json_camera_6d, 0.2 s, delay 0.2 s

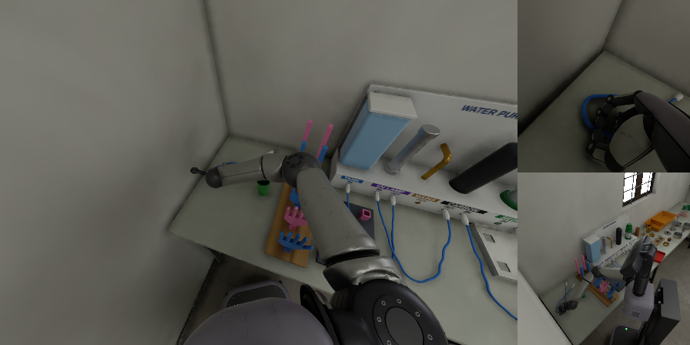R -174 14 772, -36 42 84, 42 -72 54, 0, tips 16 27 90, 20 41 91, 5 37 55, -8 34 49. Base. Head -11 53. Camera 623, 0 -60 -80
{"arm": {"position": [-0.174, 0.014, 0.772], "rotation": [-0.833, -0.548, -0.081, 0.424, -0.725, 0.543], "gripper": 0.000, "thumb": [0.016, 0.027, 0.090], "index": [0.020, 0.041, 0.091], "middle": [0.005, 0.037, 0.055], "ring": [-0.008, 0.034, 0.049]}, "base": [0.000, 0.000, 0.000], "head": [-0.193, 0.924]}

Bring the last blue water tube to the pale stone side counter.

{"arm": {"position": [-0.174, 0.002, 0.757], "rotation": [-0.833, -0.547, -0.081, 0.424, -0.725, 0.543], "gripper": 0.000, "thumb": [0.015, 0.031, 0.089], "index": [0.017, 0.038, 0.089], "middle": [0.005, 0.038, 0.055], "ring": [-0.008, 0.035, 0.050]}, "base": [0.000, 0.000, 0.000], "head": [-0.193, 0.924]}
